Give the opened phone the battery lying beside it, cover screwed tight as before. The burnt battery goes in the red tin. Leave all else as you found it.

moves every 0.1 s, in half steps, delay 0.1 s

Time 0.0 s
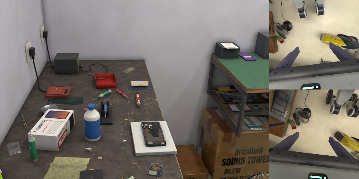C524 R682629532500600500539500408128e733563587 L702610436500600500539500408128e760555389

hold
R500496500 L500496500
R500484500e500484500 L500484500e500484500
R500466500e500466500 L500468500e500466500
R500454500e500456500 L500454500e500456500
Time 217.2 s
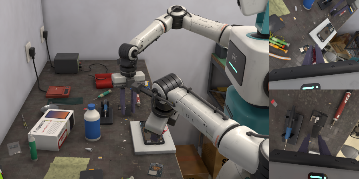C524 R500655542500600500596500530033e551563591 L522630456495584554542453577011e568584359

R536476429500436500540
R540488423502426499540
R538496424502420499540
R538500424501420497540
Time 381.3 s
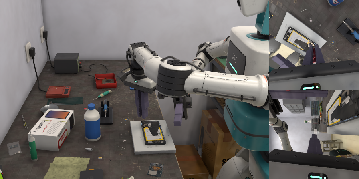C524 R544638489480505402517599502000e595611616 L514644515509599508431500572011e531574437

L501506502500614500500
L501504502500614500500e509502537
L501504502500616500500
L501504502501616502500
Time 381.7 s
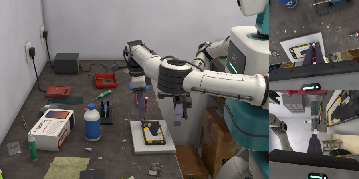C524 R544638489480505402517599502000e595611616 L514645515512599499511500599011e532576446

L501504502500614500500e508496520
L501504502500606500500
L500504500500566500500
L500504500500524500500
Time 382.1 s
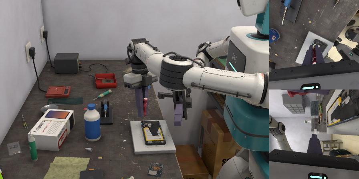C524 R544638489480505402517599502000e595611616 L514644516506599490582500557011e534575451

hold
hold
hold
L500502500
L500498500500496500500
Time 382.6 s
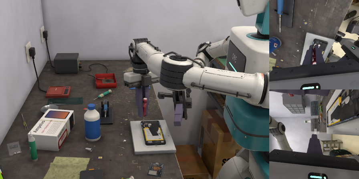C524 R544638489480505402517599502000e595611616 L514644516505599490588500548011e534575451

L500496500500476500500
L499496498500454500500
L499496498500444500500
L500494500500446500500e498494494
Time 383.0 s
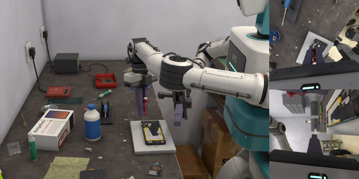C524 R544638489480505402517599502000e595611616 L514644515508599491574500568011e534576451

L508492503500458500500
L516490507500468500500
L530490510502472499500
L540492514500474500500
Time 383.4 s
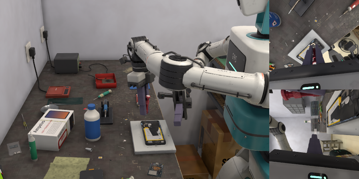C524 R544638489480505402517599502000e595610616 L517642516510599494549500587011e533575449

L546494518500474500500
L549496519499474498500e503490501
L546496518499474498500
L543498515500474500500
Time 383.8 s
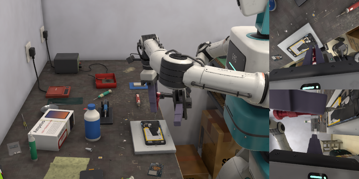C524 R544638489480505402517599502000e595611616 L527641520511599496531500595011e533573449

L533502513500474500500
L520506507500476500500
L510506504501486497500
hold
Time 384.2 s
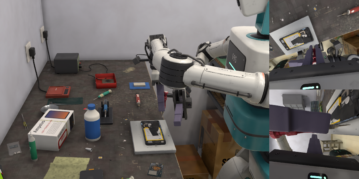C524 R544638489480505402517599502000e595611616 L533641523511599498513500599011e533573449

L500500500500498500500
hold
hold
hold
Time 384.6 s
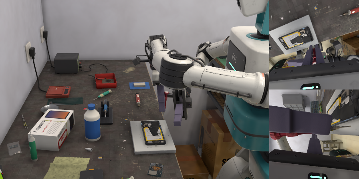C524 R544638489480505402517599502000e595611616 L534642523512599499511500599011e533573449

L499500498500458500500
L499500498500414500500e494488474
L499500498500400500500
L502500499500398500500
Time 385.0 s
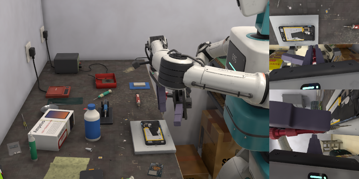C524 R544638489480505402517599502000e595611616 L533642522511599504469500595011e532572446

L502500499500398500500
L501500497500398500500e499478481
L500500500500398500500
L500498500499398498500
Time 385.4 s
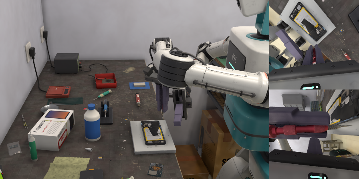C524 R544638489480505402517599502000e595611616 L534642522505599511411499546011e532569440

L502500499499398498500e504476500
L502500499500398500500
L503500501500400500500
L501500502500398500500e510472520
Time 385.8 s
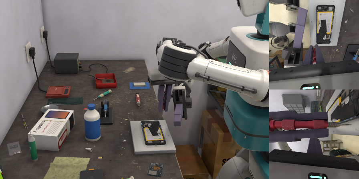C524 R544638489480505402517599502000e595611616 L534642522496599511405500470011e533564440

L501500502500398500500
L503498501500398500500
L501498502500398500500e515480531
L501500502500404500500
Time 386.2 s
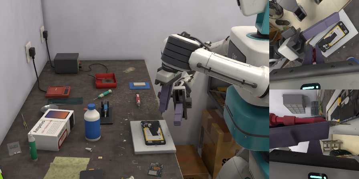C524 R544638490480505402517599502000e595611616 L534641522490599505454500411011e535559444

L501500502500442500500
L499500498500480500500
hold
hold
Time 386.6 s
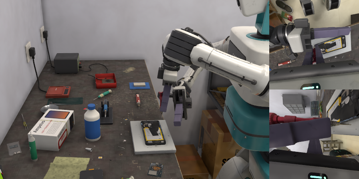C524 R544638489480505402517599502000e595611616 L534642522488599501489500401011e537556449

hold
L493498499500504500500
L484494498500506500500
L472490494500512500500
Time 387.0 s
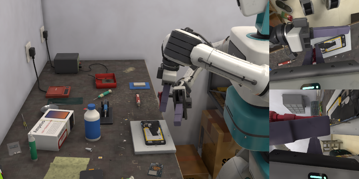C524 R544638489480505402517599502000e595611616 L533641522488599501487500401011e537556449

R501500502 L463488493500518500500
R500498511 L457488494503524503500e494500479
R500494522 L457492496506530504500e493500473
R497492540500498500500 L458496498507538508500
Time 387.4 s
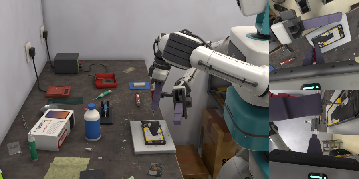C524 R544638491480505402517599502000e595610617 L525639521488599505472501404011e535557445

R495488558499498498500 L461500499511544511500
R491488573500496496500 L463500500513548510500
R487492581500494494500 L464500502513548510500
R483494587499494492500 L465502510515546511500
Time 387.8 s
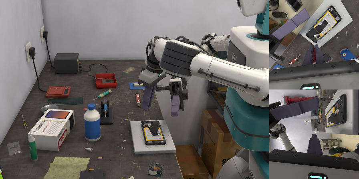C524 R542635505483506402519598503000e600601621 L516639521485597518440505420011e533560436

R480492590498492490500 L467502520517544510500e493522466
R477492587498490490500 L472504533519542510500
R473496582497490488500 L476506546522540511500
R464498571498490486500 L477506555523538510500
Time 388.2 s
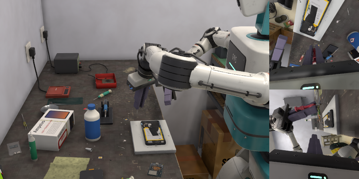C524 R538634525489506401526596503000e603594623 L509639526486592536417509445011e531566429

R452496558498490486500 L479506554525536507500
R446500543498488486500 L484508552522532506500
R445504529497490488500 L486508551518526508500
R452510515499494492500 L492508551513516506500
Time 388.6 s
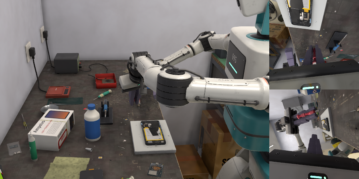C524 R527634537498506400536593505000e596598621 L505641538493584554405511470011e530577429

R465516503 L498510548510510503500
R477516496499498498500 L497512546507506501500e504516537
R485510495 L497512546507506501500
R493506499 L498512544505506502500
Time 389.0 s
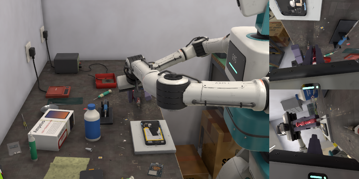C524 R520637538501505400539592505000e588604617 L504643549496580560403511479011e530583436

L499510539505504502500
L497508531505502502500
L497504520
L499502509503502501500
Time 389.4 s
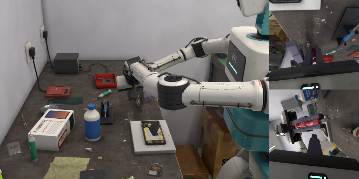C524 R519637538501505400539592505000e587605616 L503646557497578563402511482011e532587444

hold
L499500498500500500500
hold
hold
L500506506
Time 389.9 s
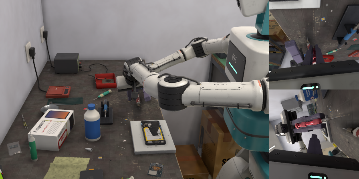C524 R519637538501505400539592505000e587605616 L503646558497577564402511483011e532588445

L498512512
L499514513
L498512512
L499510509
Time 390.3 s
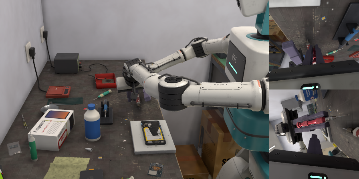C524 R519637538501505400539592505000e587605616 L503648560497577564402511483011e533590447

L500508504
L501506502
hold
L500502500
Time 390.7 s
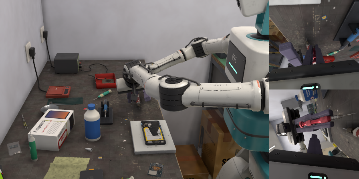C524 R519637538501505400539592505000e587605616 L503650561497577564402511483011e534591449

hold
hold
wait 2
L501502502
hold
